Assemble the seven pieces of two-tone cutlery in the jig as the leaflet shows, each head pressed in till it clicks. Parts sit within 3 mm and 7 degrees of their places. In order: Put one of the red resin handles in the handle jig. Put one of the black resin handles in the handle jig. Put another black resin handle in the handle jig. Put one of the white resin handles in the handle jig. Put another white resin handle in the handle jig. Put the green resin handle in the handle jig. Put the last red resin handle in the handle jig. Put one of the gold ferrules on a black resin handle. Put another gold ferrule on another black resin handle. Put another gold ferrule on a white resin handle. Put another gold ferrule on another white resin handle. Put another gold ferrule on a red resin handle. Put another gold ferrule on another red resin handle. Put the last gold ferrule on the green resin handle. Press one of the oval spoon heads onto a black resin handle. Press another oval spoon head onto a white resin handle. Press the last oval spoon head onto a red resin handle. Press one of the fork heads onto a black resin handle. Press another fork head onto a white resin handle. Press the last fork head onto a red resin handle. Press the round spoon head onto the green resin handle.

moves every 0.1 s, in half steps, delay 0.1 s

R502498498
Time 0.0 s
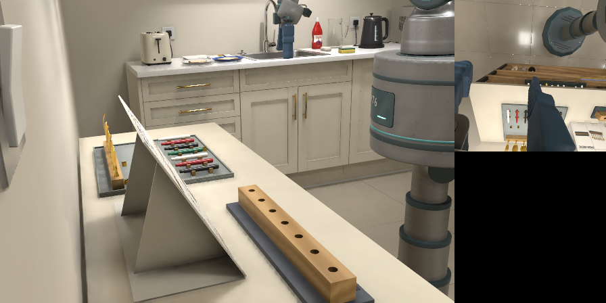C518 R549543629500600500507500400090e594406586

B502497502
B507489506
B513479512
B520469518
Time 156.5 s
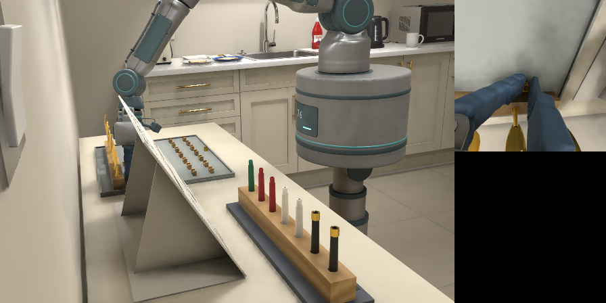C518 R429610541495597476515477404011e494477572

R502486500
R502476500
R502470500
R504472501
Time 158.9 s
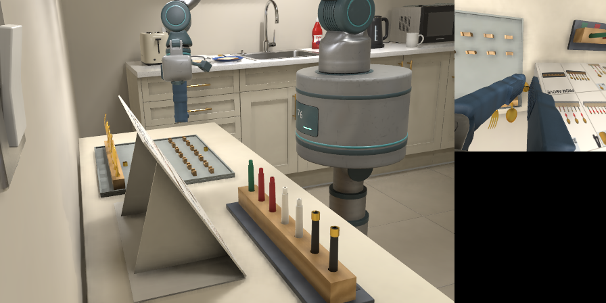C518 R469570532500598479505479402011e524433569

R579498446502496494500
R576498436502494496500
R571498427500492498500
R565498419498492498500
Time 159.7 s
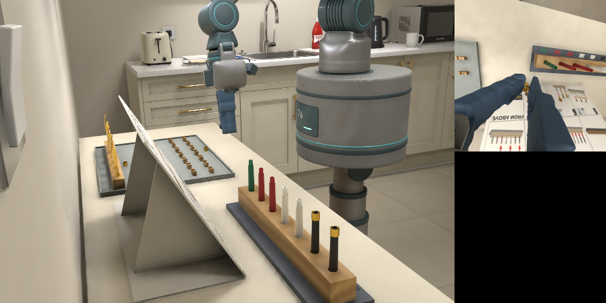C518 R499570499505598482514481403011e538431552

R543496404491492503500
R545496402491494503500
R543496402491494504500
R544496401491494504500
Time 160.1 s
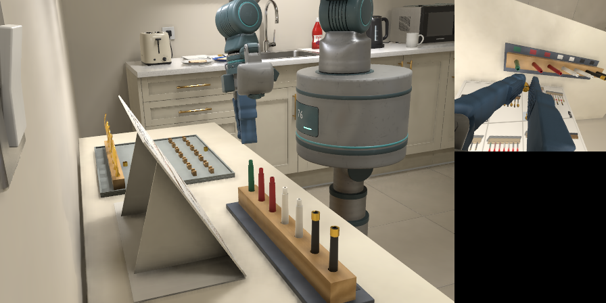C518 R509570477504597478520477405011e544434541

R543498401489494504500
R542496401489494504500
R543498403489494504500
R542498405489494503500
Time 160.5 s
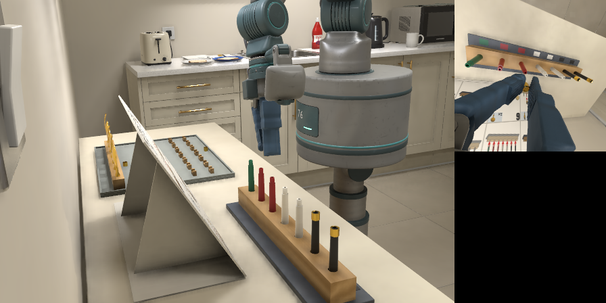C518 R518570455502596472525472407011e550439532

R538502415491494502500
R532506428494494500500
R524510444
R517512461
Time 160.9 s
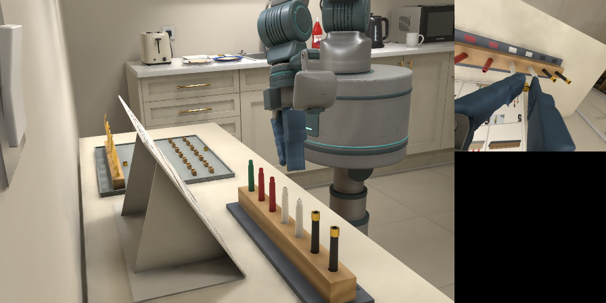C518 R526572437502595468529469410011e554446523

R513512479
R505512489
hold
R501500502498500501500
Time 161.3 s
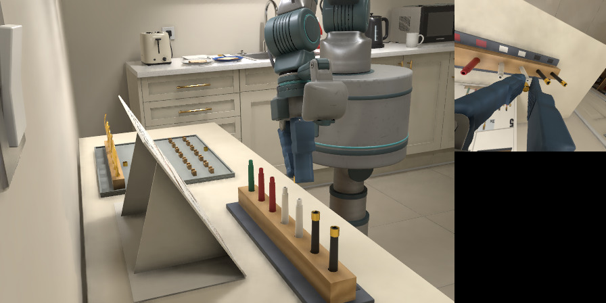C518 R528575432502595467529468410011e555450519

hold
hold
hold
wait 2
R499496504
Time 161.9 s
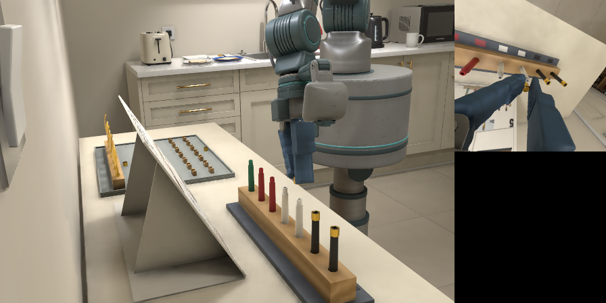C518 R528575432502594466529467410011e555450519

hold
hold
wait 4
R504506495
R505516485498500499500
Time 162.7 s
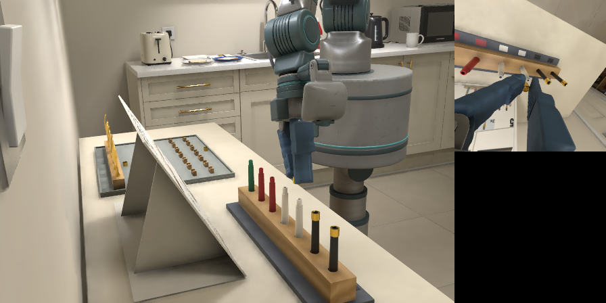C518 R528575432502594466529467410011e555450519

R504522485
R503520490498500499500
R503518497
R502516501
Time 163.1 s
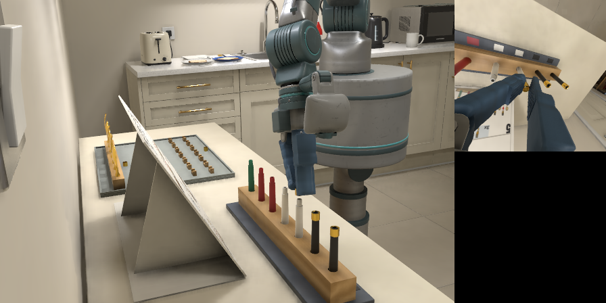C518 R528580429502594466529467410011e554454516

R501514502
R503520505500500500500
hold
R505520506
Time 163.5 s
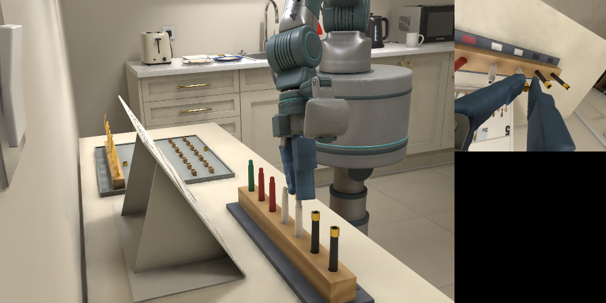C518 R528581428501593464529465411011e554456515

hold
hold
R505508506
R505498506
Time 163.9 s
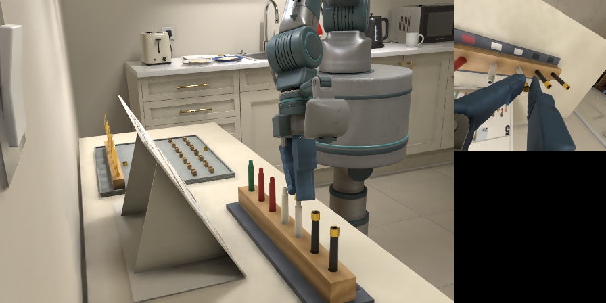C518 R528582428501593464529465411011e554456515

R503488505
R503480505
R503480505
hold
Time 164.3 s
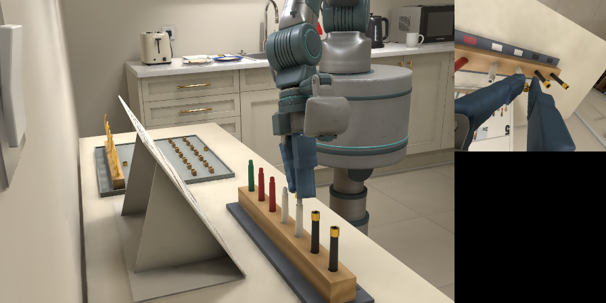C518 R528580428502594465529466410011e555455516

R501496502
hold
hold
hold
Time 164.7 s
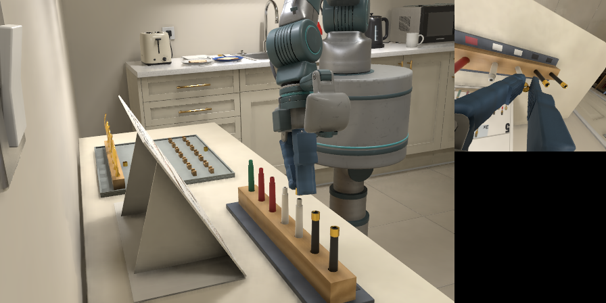C518 R529579429502594465529466410011e555454516

hold
R501496502
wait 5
R499488510503500497500
R499478518507500492500
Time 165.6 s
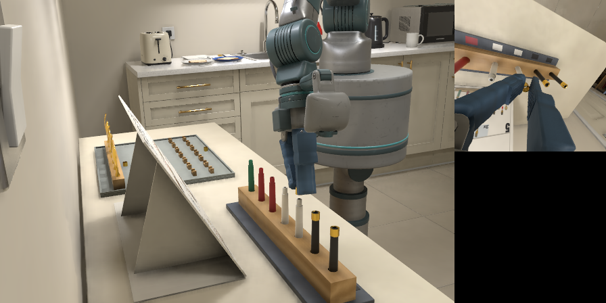C518 R529579429502594466529467410011e555454516

R496476520505500491500
R497482516504500493500
R499490510
R501496504
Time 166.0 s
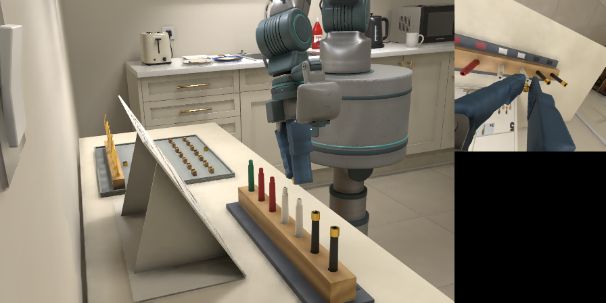C518 R528575432508595469527468409011e553452518

hold
hold
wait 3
R504506493
R506516485
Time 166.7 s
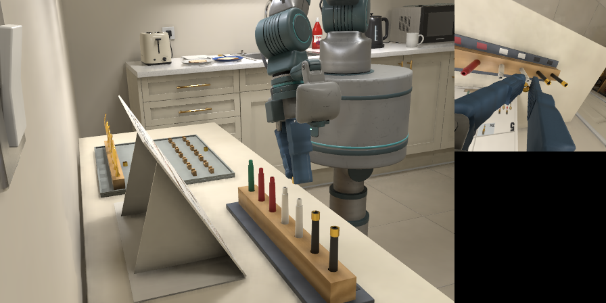C518 R528575432508595469527469409011e553452518

R506522485
R503518490498500501500
R502510499
hold
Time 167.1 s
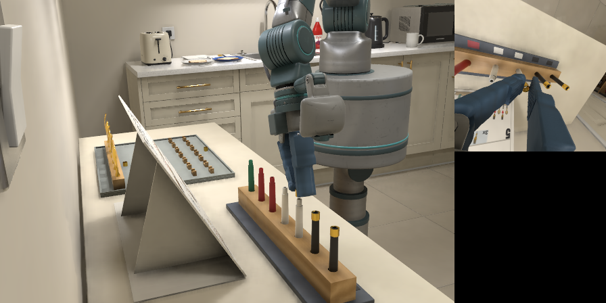C518 R529580429508595469527468409011e553456515

R501496502
hold
R501498502
R499502502
R500506500
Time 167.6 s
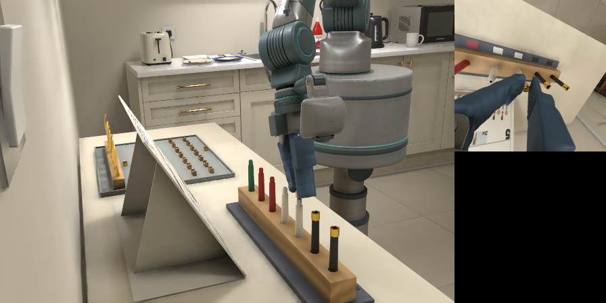C518 R529580429507595469527468409011e553457515

R500508500
R501506502
hold
R501498502
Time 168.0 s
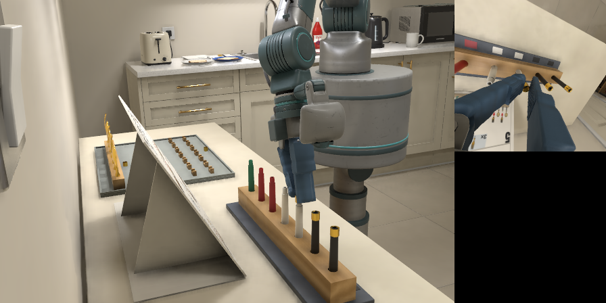C518 R528583428507595469527468409011e553458515

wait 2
R501504502
R501510502
R501506502
hold
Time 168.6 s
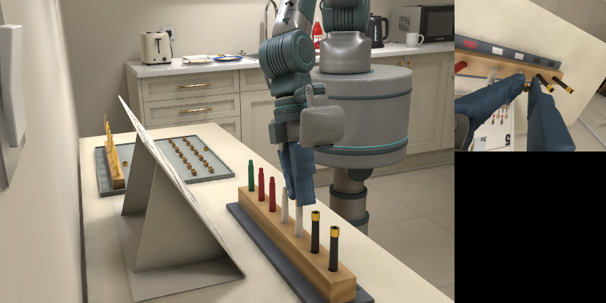C518 R528584428507595469527468409011e552459514

hold
hold
R501498502500500500514
R501498502500500500508
hold
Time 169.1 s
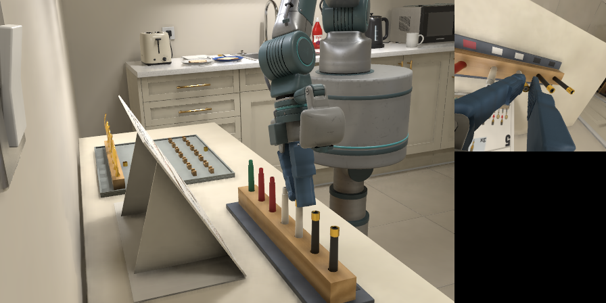C518 R528584428507595469527468409011e552459514

hold
R501490502
R502478501
R497470510
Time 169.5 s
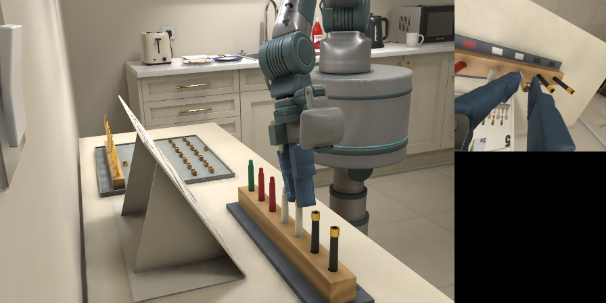C518 R528584428507595469527468409019e552459514

R490472526
R478480552502502499500
R467486576507504498500
R459492592509502498500
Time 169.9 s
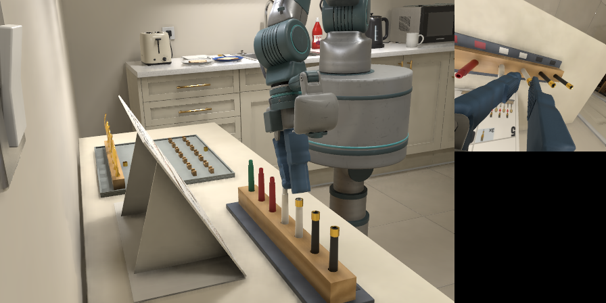C518 R526579434507595470527469409019e551454518

R456496600509502498500
R455496602509502496500
R456498602509500496500
R457498600509498496500
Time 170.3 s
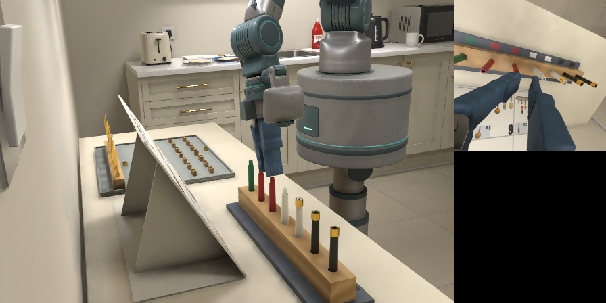C518 R516578454509596475524474407019e545447527

R457498600509498498500
R456498600507500498500
R454500599507500498500
R450500598505498497500
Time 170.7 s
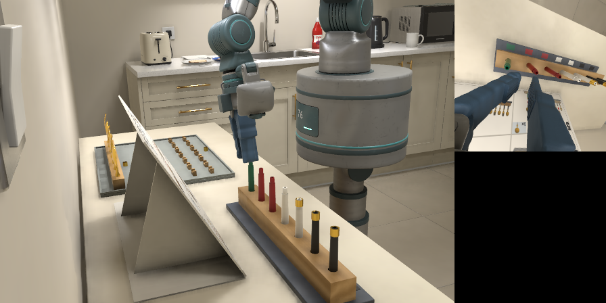C518 R506578476511597480524478406019e538442536

R447502597505498497500
R445504595
R443506592502500499500
R440508589
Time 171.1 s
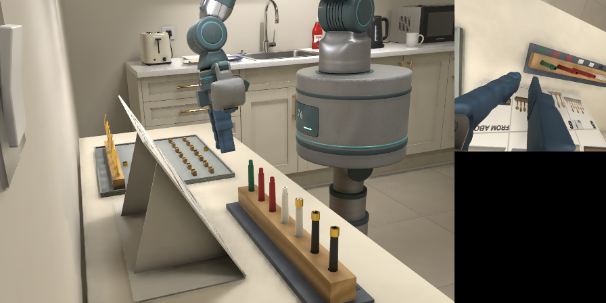C518 R494579497513598482525480405019e530441546

R438510587500498500500
R435512584
R433514583498500501500
R431514580497500503500
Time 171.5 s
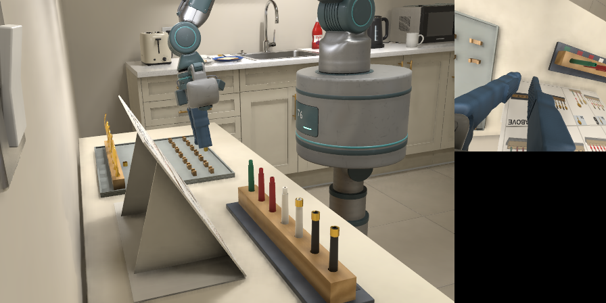C518 R480582516514597482526479406019e521443556

R427514579
R426518576498498506500
R424520574496498507500
R426518574498500508500
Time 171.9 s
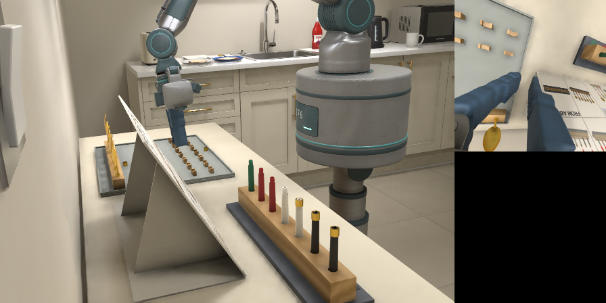C518 R464586533512597480527477406019e511448567

R425518573497500510500
R424518571497500510500
R424520571499500510500
R424520571498502512500
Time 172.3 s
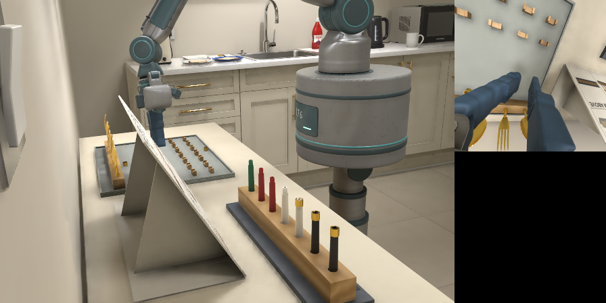C518 R447591549507597477528476407019e503455577

R424520571498502512500
R430518567499502510500
R441518558500502506500
R453518547501502504500
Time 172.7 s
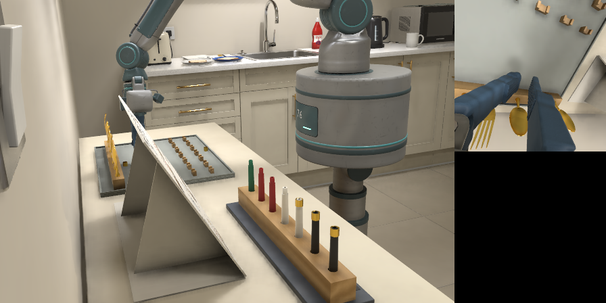C518 R430595564500597475529476407019e497464587

R465516536
R474512524
R486512513
R494508505
